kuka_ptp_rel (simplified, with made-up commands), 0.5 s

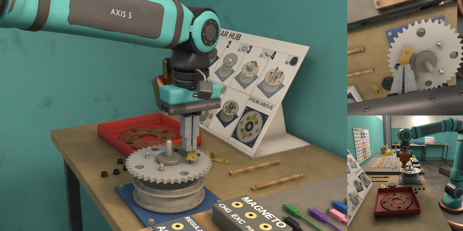R joints -18 -5 108 0 77 -72, 576 171 112, 0 0 -100, -100 0 0, 2. Base. Camera 180 -513 438, 44 84 -32, 89 -46 0

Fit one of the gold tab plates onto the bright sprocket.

PTP_REL {A1 0.02, A2 0.12, A3 0.89, A4 0.00, A5 -1.02, A6 -0.02}
GRIP(0.0)
